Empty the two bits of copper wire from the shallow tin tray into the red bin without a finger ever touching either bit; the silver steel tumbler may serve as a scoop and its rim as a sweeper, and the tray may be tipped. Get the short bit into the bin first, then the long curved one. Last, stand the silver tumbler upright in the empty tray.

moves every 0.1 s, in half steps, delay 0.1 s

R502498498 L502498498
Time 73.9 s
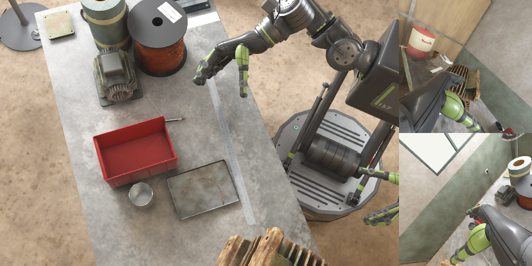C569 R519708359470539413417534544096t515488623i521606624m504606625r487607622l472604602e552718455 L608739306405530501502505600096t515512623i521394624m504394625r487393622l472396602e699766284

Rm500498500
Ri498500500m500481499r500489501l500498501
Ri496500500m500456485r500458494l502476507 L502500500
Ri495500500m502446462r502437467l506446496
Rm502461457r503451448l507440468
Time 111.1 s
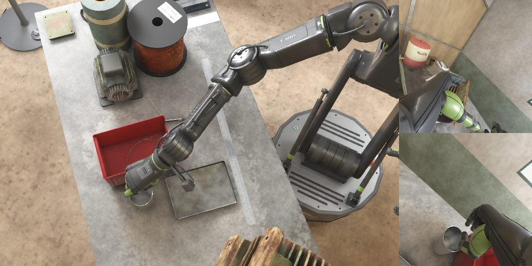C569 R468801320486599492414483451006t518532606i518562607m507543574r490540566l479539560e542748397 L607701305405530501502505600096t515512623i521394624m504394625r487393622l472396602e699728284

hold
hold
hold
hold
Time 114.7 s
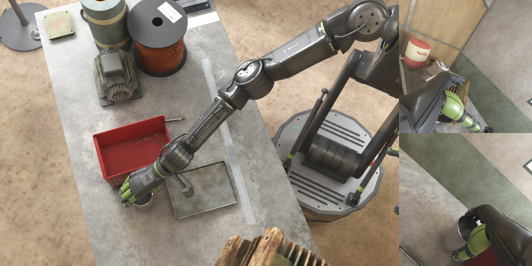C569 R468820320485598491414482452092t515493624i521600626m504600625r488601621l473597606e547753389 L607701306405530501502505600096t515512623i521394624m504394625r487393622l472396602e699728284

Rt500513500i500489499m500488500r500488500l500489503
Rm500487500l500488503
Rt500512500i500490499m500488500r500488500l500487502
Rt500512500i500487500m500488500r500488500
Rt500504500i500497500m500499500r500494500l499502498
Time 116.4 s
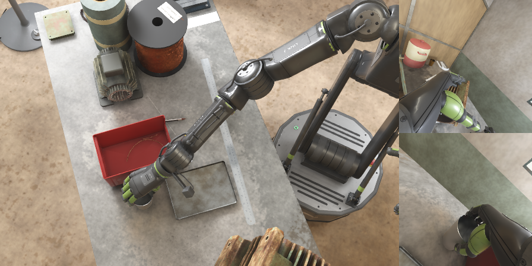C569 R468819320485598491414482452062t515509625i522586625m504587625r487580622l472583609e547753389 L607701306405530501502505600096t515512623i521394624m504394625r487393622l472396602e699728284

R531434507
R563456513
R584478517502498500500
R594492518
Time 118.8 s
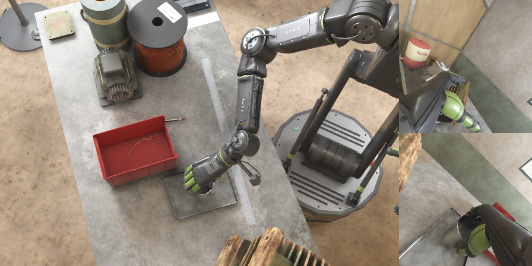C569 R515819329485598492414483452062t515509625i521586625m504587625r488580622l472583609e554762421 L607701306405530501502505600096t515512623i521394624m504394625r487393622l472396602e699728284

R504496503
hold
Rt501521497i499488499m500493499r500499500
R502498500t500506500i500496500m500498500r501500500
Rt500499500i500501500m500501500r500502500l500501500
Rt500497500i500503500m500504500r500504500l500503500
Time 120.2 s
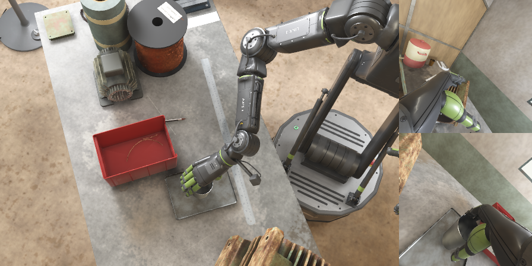C569 R515819329485598492414483452094t515492624i521601626m504601626r488602622l472601604e554762421 L607701306405530501502505600096t515512623i521394624m504394625r487393622l472396602e699728284

R504436503i500501500
R508426503500500502500
R515424505497500506500
R534420512491500515500
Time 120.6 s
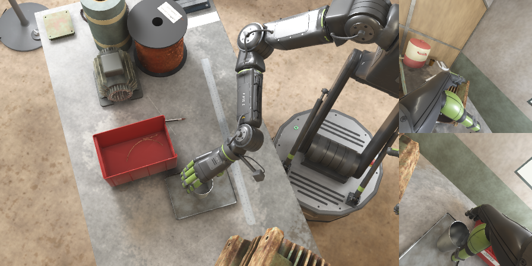C569 R516806330484598491414481452094t515493624i521602626m504601626r488602622l472601604e551759422 L607701306405530501502505600096t515512623i521394624m504394625r487393622l472396602e699728284

R552416519488500524500e498486534
R561416523485500528500
R557426520485500526500
R534456512491500517500
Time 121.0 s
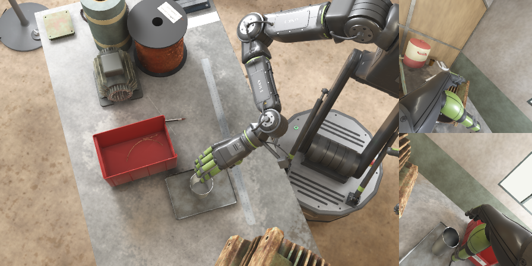C569 R526788333467593482419463455094t515493624i521601626m504601626r488602622l472601604e550756429 L608701306405530501502505600096t515512623i521394624m504394625r487393622l472396602e699728284

hold
R502498500
hold
hold
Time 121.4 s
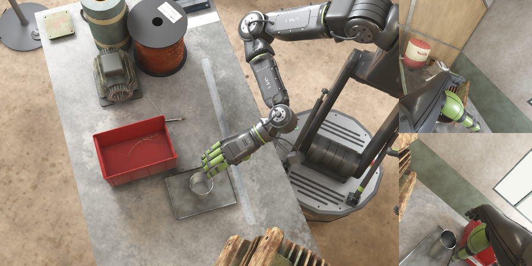C569 R528785334463591479421458456094t515493624i521601626m504601626r488602622l472601604e551756431 L607701305405530501502505600096t515512623i521394624m504394625r487393622l472396602e699728284

hold
hold
hold
hold
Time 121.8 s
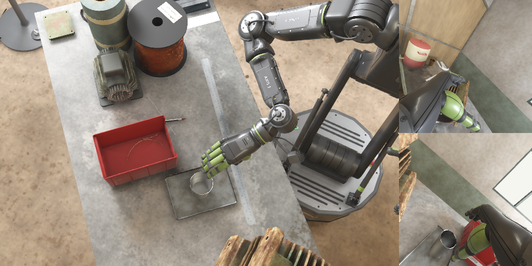C569 R528785334463591479421458456094t515493624i521601626m504601626r488602622l472601604e551756431 L608701306405530501502505600096t515512623i521394624m504394625r487393622l472396602e699728284

hold
hold
hold
hold
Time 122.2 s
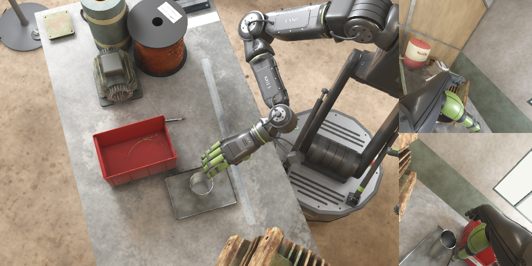C569 R528785334463591479421458456094t515493624i521601626m504601626r488602622l472601604e551756431 L607701306405530501502505600096t515512623i521394624m504394625r487393622l472396602e699728284

hold
hold
hold
hold
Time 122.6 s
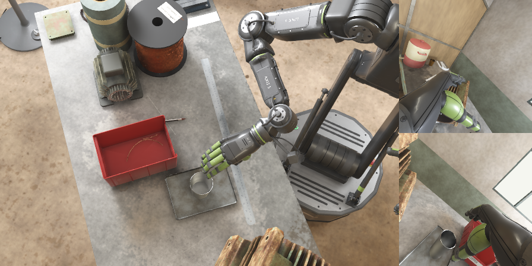C569 R528785334463591479421458456094t515493624i521601626m504601626r488602622l472601604e551756431 L607701306405530501502505600096t515512623i521394624m504394625r487393622l472396602e699728284

done
